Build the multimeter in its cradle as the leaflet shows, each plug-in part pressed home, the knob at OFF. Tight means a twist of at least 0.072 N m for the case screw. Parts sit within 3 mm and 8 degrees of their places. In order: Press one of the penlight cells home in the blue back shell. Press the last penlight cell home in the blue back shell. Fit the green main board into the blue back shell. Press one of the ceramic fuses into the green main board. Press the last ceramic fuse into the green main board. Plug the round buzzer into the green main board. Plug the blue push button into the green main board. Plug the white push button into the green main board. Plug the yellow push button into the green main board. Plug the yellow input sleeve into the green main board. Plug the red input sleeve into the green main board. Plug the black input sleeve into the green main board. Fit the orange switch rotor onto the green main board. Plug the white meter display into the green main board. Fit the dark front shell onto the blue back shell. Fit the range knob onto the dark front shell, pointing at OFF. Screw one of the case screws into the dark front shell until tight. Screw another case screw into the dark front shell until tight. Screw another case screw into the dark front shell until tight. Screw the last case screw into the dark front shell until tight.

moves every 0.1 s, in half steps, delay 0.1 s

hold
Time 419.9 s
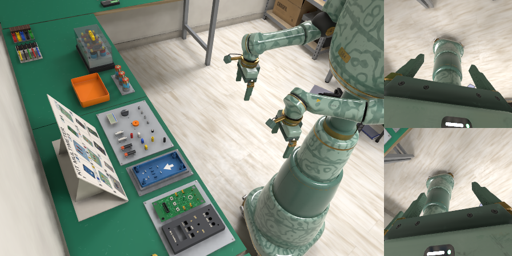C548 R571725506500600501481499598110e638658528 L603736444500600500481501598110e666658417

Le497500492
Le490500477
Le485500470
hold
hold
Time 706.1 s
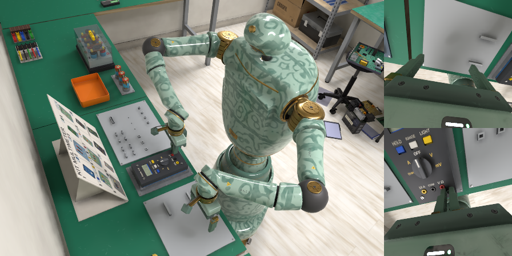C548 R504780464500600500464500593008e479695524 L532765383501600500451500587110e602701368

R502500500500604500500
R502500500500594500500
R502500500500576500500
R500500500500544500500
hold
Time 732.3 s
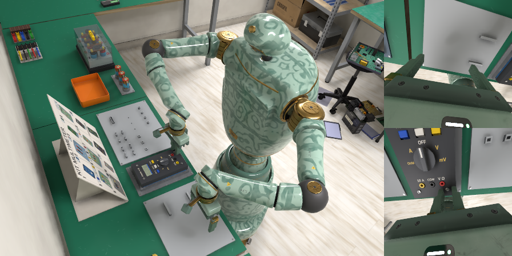C548 R506781465500600500433500574019e478698526 L532765383501600500451500587110e602701368

R496500504500398500500
R494498501500398502500
R496498502500398502500
R496500500500400500500
R496500500502410500500
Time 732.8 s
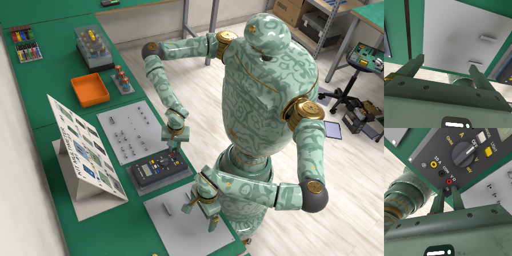C548 R504781466500600500401500487019e477704529 L533765383501600500451500587110e602701368

R496498500500430500481
R500500500500474500500
R502500500500522500500
R504500500500564500500
R506500501500590500500
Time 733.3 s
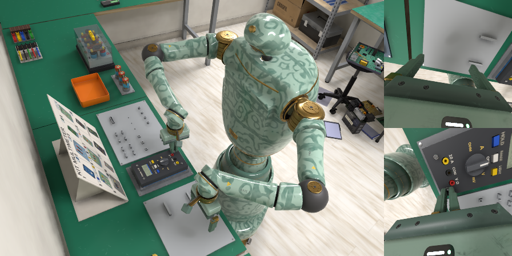C548 R504781465500600500407500463007e477706529 L533765383501600500451500587110e602701368

R506500501500600500500
R506500501500602500500
R506500499500602500500
R504500498500602500500
R504500496500602500500
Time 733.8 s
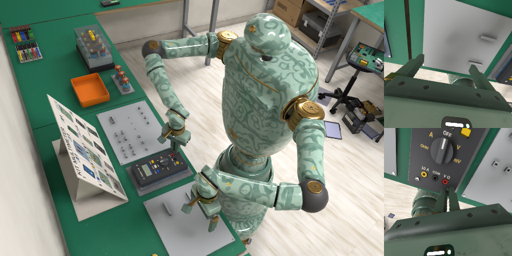C548 R505781465500600500416500553007e478700527 L533765383501600500451500587110e602701368

R504500496500600502500
R502500496500588502500
R502500496500572500500
R500500498500542500500e500498498
R500500500500514500500
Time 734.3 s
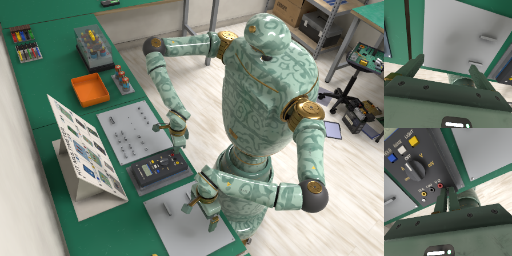C548 R506781464500600500479500598008e479695523 L533765383501600500451500587110e602701368

hold
hold
R500500502500486500511
R500500502500468500500
R500500504500442500500
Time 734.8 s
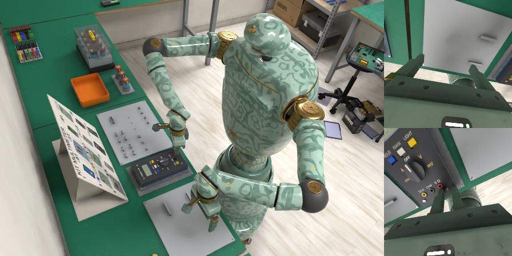C548 R506781464500600500474500597019e479695524 L533765383501600500451500587110e602701368

R500498504500420500500
R498498504500410500500
R498500504500408500500
R496500504500410500500
R496500504500410500500
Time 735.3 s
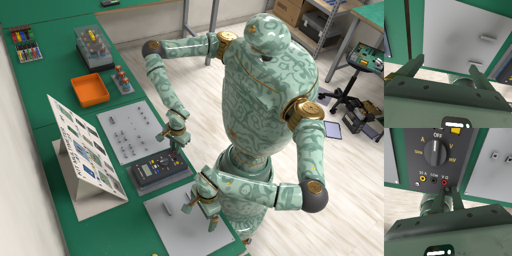C548 R505781465500600500414500552019e478700526 L532765383501600500451500587110e602701368

R496498502500408500500
R496500502500410500500
R496498500500420500500
R498500500500438500481
R500500500500478500500
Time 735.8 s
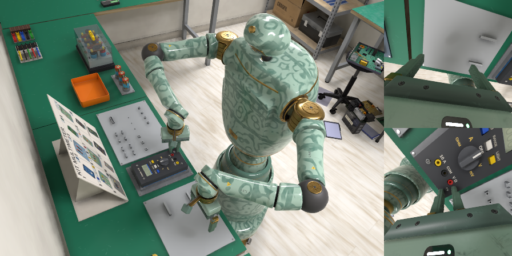C548 R504781465500600500403500475019e477705529 L532765383501600500451500587110e602701368

R502500502500520500500
R504498502500556502500
R504498500500580502500
R506498501500590500500
R506498501500588500500
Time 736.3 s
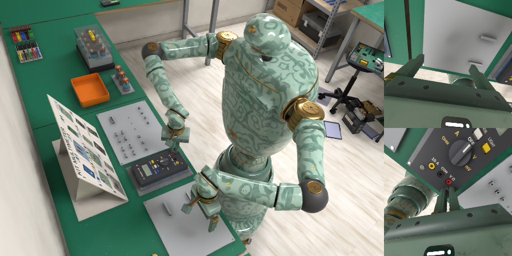C548 R505781466500600500401500514008e477703528 L533765383501600500451500587110e602701368

R504500498500566500500
R500500500500490500500
hold
hold
hold
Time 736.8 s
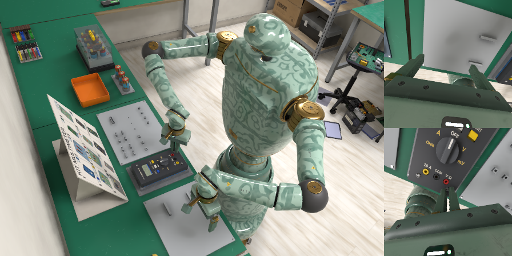C548 R505781465500600500406500534007e477701527 L532765383501600500451500587110e602701368

hold
R502500500500510500500
R502500500500526500500
R504500500500546500500
R504500498500560500500
R504500498498566500500
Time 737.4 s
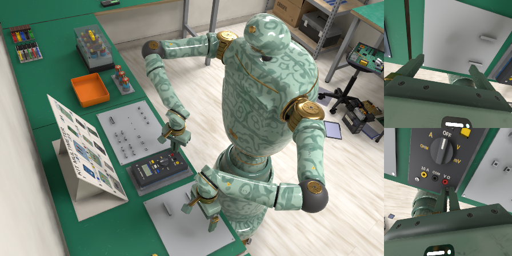C548 R505781465500600500414500551008e478700526 L533765383501600500451500587110e602701368

R502500498498568500500
R502500496500570500500
R502500498500568500500
R502500498500560500500
R500500498500548500500
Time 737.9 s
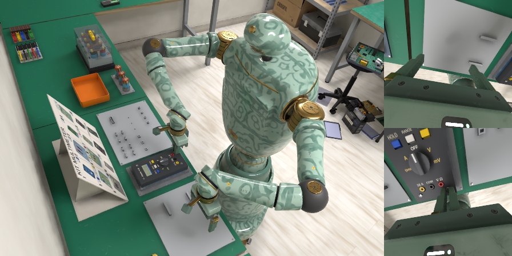C548 R506781464500600500460500592008e479696524 L533765383501600500451500587110e602701368

R500500500500528500500
hold
hold
R500500500500500500512
hold
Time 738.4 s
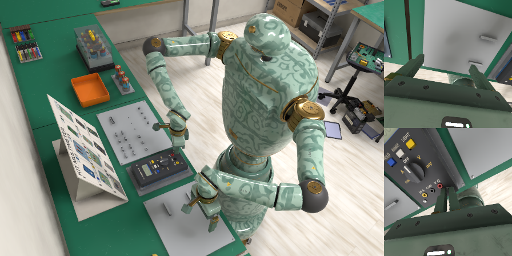C548 R506781464500600500482500598007e479694523 L533765383501600500451500587110e602701368

hold
hold
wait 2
R500484502
R500468502
R501450508
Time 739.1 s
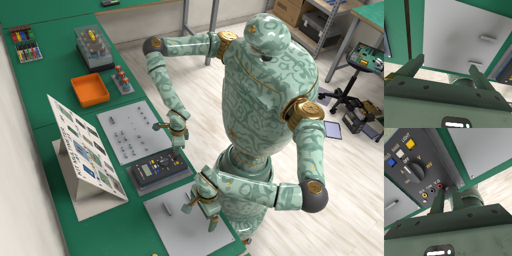C548 R506780464500600500482500598019e479694523 L532765383501600500451500587110e602701368

R500438518500500500540
R498436534500500500540
R497442550500500500540
R495448562502500500540
R495454568502500498540
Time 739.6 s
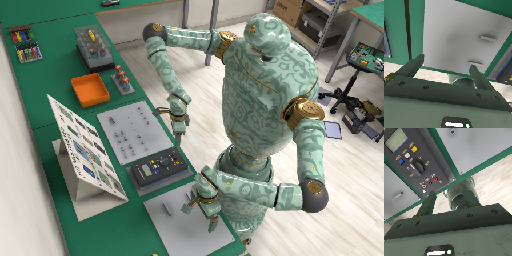C548 R506765471500600499482501598061e479682533 L533765383501600500451500587110e602701368

R495460566500500498520
R496464560
R497474546502500500500
R497484530
R498492514
